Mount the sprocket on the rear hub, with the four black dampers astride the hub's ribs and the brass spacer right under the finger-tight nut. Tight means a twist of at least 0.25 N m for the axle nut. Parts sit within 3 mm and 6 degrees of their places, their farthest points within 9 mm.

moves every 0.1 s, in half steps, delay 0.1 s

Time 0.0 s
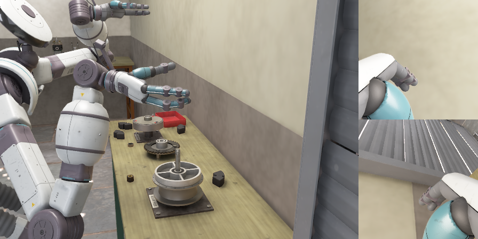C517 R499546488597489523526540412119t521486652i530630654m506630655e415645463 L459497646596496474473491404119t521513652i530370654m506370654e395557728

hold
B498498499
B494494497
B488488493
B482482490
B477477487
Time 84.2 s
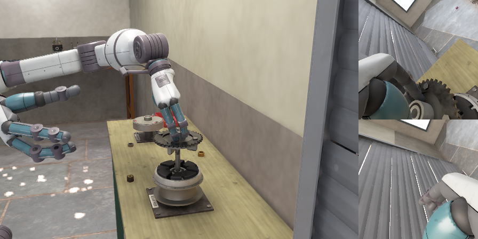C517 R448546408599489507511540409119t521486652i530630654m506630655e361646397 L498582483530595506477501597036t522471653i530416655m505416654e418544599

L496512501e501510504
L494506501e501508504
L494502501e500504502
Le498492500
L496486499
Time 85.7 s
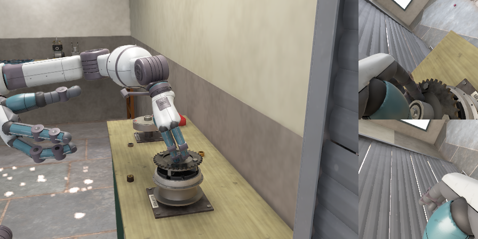C517 R449546408599489507511540409119t521486652i530630654m506630655e361645397 L499597483530595506477501597035t522472653i531416655m505416654e419552601

L497520503491500498500e498518519
L497528503489500498500e497526523
L497530503489502496500e497528523
L497536503489502496500e497532523
L499536502489500498500t506466489i499524492m502515495e497534521
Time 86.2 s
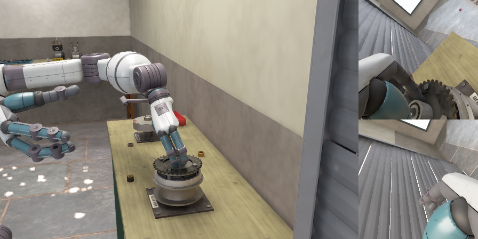C517 R448545408599489507511540409119t521486652i530630654m506630655e361645397 L498601484532595499477509597035t519470653i531416655m504414655e418557607

L500534500e499530513
Le499524506
hold
hold
L504532499t505475493i499518494m501512496
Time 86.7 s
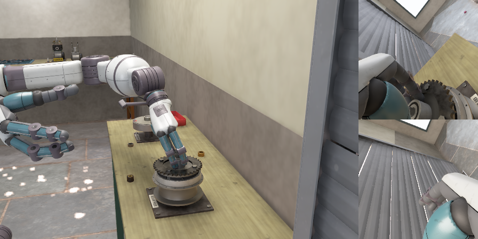C517 R448545408599489507511540409119t521486652i530630654m506630655e361645397 L498601484533594496477512596035t518469652i531415655m505413656e418558608

L504520499t502491499i499506499m500504499e500510502
L502508500t500501500i500499500m500499500e499504504
L502500500e499502504
L502498500i500499500m500499500e500504502
L500500500498502500500t499499500i500499500m500499500e500506502
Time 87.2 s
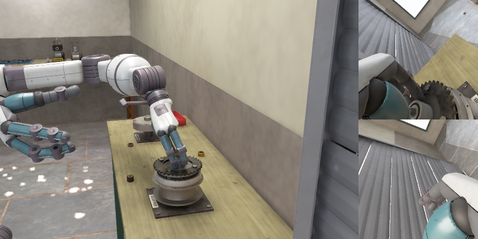C517 R448546408599489507511540409119t521486652i530630654m506630655e362646397 L498600483533594496477512597040t519473652i531414655m505412656e418557608

L500502500t499501500i500497500m500497500e500502500
Lt500505500i500493500m501494500
Lt501509500i499491499m501493499
Lt502508500i499494499
Lt502503501
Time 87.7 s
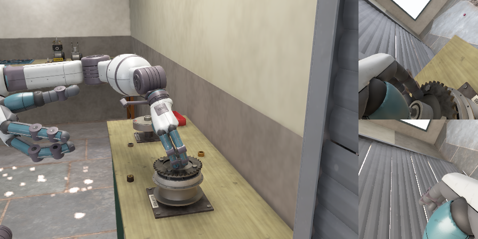C517 R448546408599489507511540409119t521486652i530630654m506630655e361645397 L498600483533594495478513597054t519479652i530405654m505405655e418557608

Lt503502501
L500492502m500501500
L500472502t503502501
L503448514498494499500t501496500i500503500m500504499
L508432535493488497500i500504501m500506500e487466534
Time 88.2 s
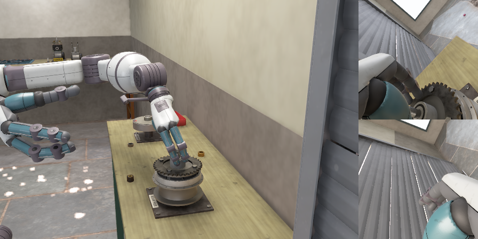C517 R448546408599489507511540409119t521486652i530630654m506630655e361645397 L499595484533594495476513596054t522479654i530405654m505405655e417555609

L514438562491482498500t500495500e480468554
L522464585489476498500t500496500i500505500m500504500e473484570
L527490598487474499500t500492499i500506499e469498579
L528512602487474499500t499500500i500502500
L527522600488474501500t499500500
